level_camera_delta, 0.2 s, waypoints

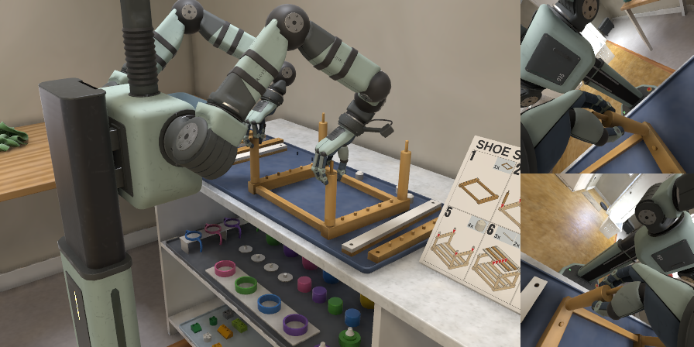R 154 476 1134, 0 100 0, -95 0 -32, 21, tips 12 22 105, 20 56 106, 6 55 106, -8 33 55. L -24 476 1402, 0 100 0, 75 0 66, 23, tips 15 -22 105, 21 -58 105, 5 -57 105, -8 -34 48. Base. Camera 634, -1 38 93, 100 2 0

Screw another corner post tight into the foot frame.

R501500500500531500484t502514496i499493498m499495497r500500498 L500500500500469500505t500503499i500499499m500497500r500500500 B500500500
